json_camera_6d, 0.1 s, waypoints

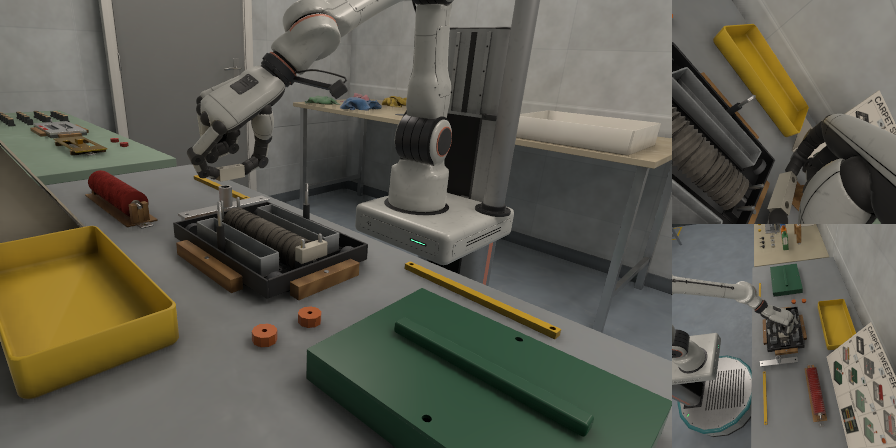R -194 -86 820, -27 78 56, -73 22 -65, 27, tips 23 33 155, 24 99 156, 9 63 90, -14 60 80, -31 59 73. Camera 1145, 4 -93 -35
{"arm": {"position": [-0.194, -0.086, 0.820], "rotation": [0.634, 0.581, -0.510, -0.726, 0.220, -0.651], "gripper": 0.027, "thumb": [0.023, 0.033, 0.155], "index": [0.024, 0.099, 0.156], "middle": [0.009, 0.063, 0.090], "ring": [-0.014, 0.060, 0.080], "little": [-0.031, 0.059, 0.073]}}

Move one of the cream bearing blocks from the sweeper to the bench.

{"arm": {"position": [-0.114, -0.065, 0.742], "rotation": [0.633, 0.582, -0.510, -0.727, 0.220, -0.651], "gripper": 0.012, "thumb": [0.023, 0.040, 0.153], "index": [0.024, 0.092, 0.154], "middle": [0.009, 0.063, 0.089], "ring": [-0.015, 0.061, 0.080], "little": [-0.030, 0.059, 0.073]}}
